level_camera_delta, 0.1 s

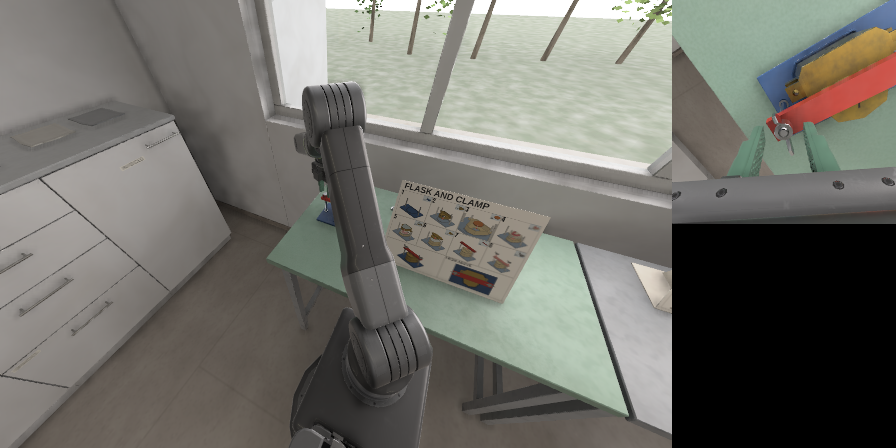R -43 588 736, 0 100 0, 65 0 -76, 40. Base. Camera 1564, 0 73 68, 100 0 0

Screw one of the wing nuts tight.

R499509501500500500500 B500500500
